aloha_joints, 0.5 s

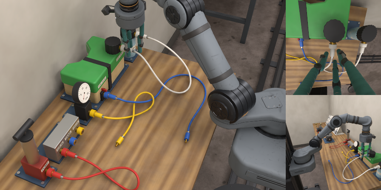R joints -30 54 39 62 -34 91 85, 599 -143 155, 0 -14 -99, 71 -70 10, 36. Torso joints 676. Base. Camera 163 832 989, 26 -65 -71, -92 -38 1
[-0.526, 0.948, 0.675, 1.082, -0.597, 1.587, 1.488, 0.28, 0.676, 0.000, 0.000, 0.000]

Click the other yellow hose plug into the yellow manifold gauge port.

[-0.520, 0.956, 0.619, 1.103, -0.578, 1.606, 1.422, 0.28, 0.676, 0.000, 0.000, 0.000]
